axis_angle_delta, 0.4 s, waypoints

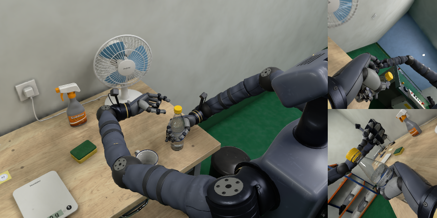R 507 8 970, -64 77 -3, 77 64 0, 12, tips 15 28 121, 20 60 122, 5 50 122, -12 57 120, -28 85 110. L 571 12 1092, -79 -61 -9, -62 79 0, 34, tips 15 -13 124, 15 -80 125, 6 -44 75, -10 -40 66, -21 -39 60. Camera -119 570 1849, 59 -47 -66, -62 -78 0

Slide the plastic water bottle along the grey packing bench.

right position: 0.0 0.2 0.2; rotation: 0.95 -0.32 0.00 0.8; gripper: 0.0; thumb: 0.2 2.6 -0.8; index: 0.1 -1.2 -0.3; middle: 0.0 -0.7 -0.3; ring: 0.0 -0.5 -0.2; little: 0.0 0.0 0.0
left position: -1.4 -0.9 -0.2; gripper: 3.3; thumb: 0.0 -0.1 0.0; index: 0.0 0.1 0.0; middle: 0.0 0.0 0.0; ring: 0.0 0.0 0.0; little: 0.0 0.0 0.0
